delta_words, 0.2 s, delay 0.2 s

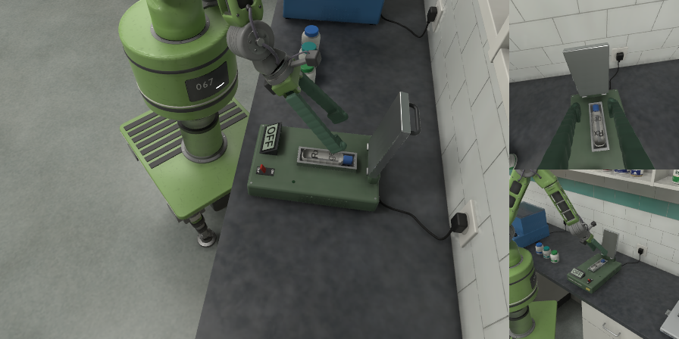R 172 736 611, 63 77 -10, -17 1 -99, 71. Camera 926, -3 83 56, 100 4 0

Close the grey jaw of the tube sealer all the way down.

R right 51 up 84 near 10 tipaway 1 tipleft 3 open 26
